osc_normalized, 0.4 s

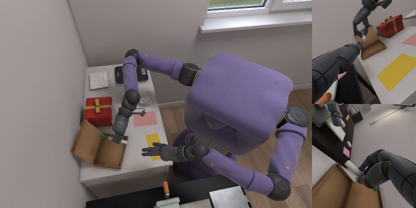R 587 -363 944, 44 -23 -87, 84 45 31, 9, tips 17 27 106, 26 51 106, 7 51 106. L 515 -161 897, 0 -33 -94, -58 77 -27, 26, tips 51 -88 63, 26 -130 85, 7 -130 85. Camera 834 -4 1721, -52 -33 -79, -56 83 3

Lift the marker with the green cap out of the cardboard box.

[-0.048, 0.014, 0.070, -0.019, -0.102, -0.001, 1.00, 0.000, 0.000, 0.000, 0.000, 0.000, 0.000, 0.000, 0.000, 0.000, 0.000, 0.000, 0.000, 0.000, 0.000, 0.000, 0.37, 0.000, 0.000, 0.000, 0.000, 0.000, 0.000, 0.000, 0.000, 0.000]
